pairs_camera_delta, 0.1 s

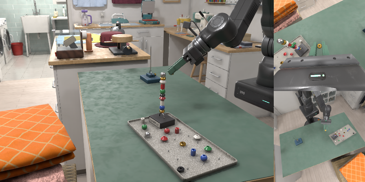R 128 -77 948, -71 61 36, 19 -33 93, 16. Base. Camera 407, 0 -94 -34

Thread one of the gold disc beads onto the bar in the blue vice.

position x=-4 y=-26 z=+49 rotation rx=+0.1 ry=+6.1 rz=+2.1 grip=-16 | base forward=+0 left=+0 turn_left=+0.0
